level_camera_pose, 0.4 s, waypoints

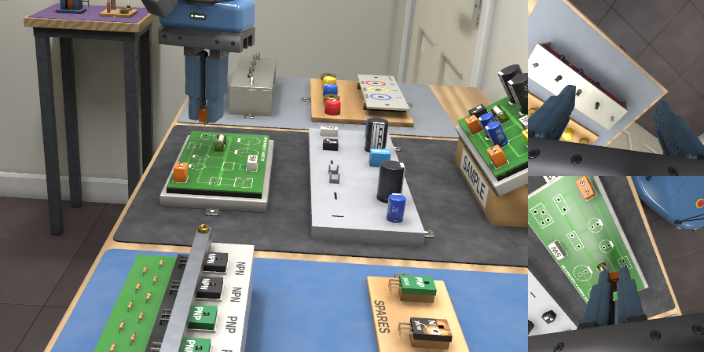R -56 231 761, 0 100 0, -95 0 31, 11. L -63 169 1089, 0 100 0, -46 0 89, 94. Base. Camera 298, 2 38 93, 100 -4 0
R486558440500600500405500531011 L484542522500600500454500589094 B500500500

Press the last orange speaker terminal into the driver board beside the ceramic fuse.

R483561441500600500400500505000 B501500500
